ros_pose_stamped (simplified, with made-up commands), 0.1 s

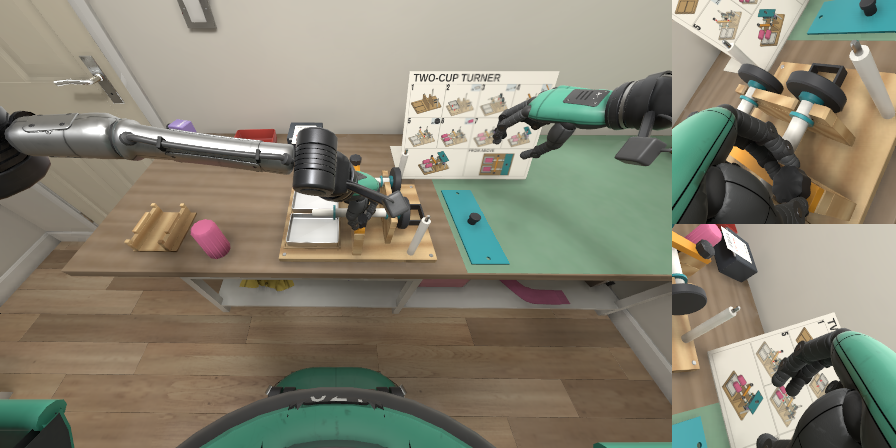R 522 -353 243, 41 -6 -91, 67 69 26, 41, tips 15 19 124, 24 75 126, 6 75 126, -10 40 66, -22 39 60. L 422 -50 134, 0 -1 -100, -81 58 0, 22, tips 17 -29 124, 24 -65 125, 6 -66 125, -10 -42 56, -22 -42 51. Base. Head 0 46. Camera 124 0 493, 62 0 -78, 0 -100 0
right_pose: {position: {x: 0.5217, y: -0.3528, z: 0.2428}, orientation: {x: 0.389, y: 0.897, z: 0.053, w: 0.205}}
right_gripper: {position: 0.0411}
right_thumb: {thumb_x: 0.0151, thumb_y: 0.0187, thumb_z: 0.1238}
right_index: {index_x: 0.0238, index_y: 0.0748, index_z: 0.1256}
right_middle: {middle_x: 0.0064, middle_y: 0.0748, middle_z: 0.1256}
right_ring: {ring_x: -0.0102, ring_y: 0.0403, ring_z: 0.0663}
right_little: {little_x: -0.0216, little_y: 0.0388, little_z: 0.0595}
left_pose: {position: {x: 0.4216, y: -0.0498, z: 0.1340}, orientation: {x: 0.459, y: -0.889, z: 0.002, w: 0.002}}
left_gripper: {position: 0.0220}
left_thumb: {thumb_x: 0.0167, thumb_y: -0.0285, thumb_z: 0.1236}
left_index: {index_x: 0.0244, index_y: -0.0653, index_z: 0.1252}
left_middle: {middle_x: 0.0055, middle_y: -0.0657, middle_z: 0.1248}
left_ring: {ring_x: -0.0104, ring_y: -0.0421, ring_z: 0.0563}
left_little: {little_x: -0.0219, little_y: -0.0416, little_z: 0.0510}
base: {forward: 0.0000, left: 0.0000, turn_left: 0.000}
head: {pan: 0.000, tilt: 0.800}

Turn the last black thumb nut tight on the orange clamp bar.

right_pose: {position: {x: 0.5215, y: -0.3526, z: 0.2429}, orientation: {x: 0.389, y: 0.897, z: 0.053, w: 0.205}}
right_gripper: {position: 0.0410}
right_thumb: {thumb_x: 0.0153, thumb_y: 0.0188, thumb_z: 0.1238}
right_index: {index_x: 0.0241, index_y: 0.0742, index_z: 0.1248}
right_middle: {middle_x: 0.0064, middle_y: 0.0748, middle_z: 0.1258}
right_little: {little_x: -0.0213, little_y: 0.0388, little_z: 0.0596}
left_pose: {position: {x: 0.4219, y: -0.0488, z: 0.1337}, orientation: {x: 0.273, y: -0.962, z: 0.008, w: 0.000}}
left_gripper: {position: 0.0071}
left_thumb: {thumb_x: 0.0173, thumb_y: -0.0542, thumb_z: 0.1143}
left_index: {index_x: 0.0219, index_y: -0.0508, index_z: 0.1206}
left_middle: {middle_x: 0.0052, middle_y: -0.0537, middle_z: 0.1196}
left_ring: {ring_x: -0.0102, ring_y: -0.0420, ring_z: 0.0564}
left_little: {little_x: -0.0213, little_y: -0.0409, little_z: 0.0510}
base: {forward: -0.0001, left: 0.0000, turn_left: 0.000}
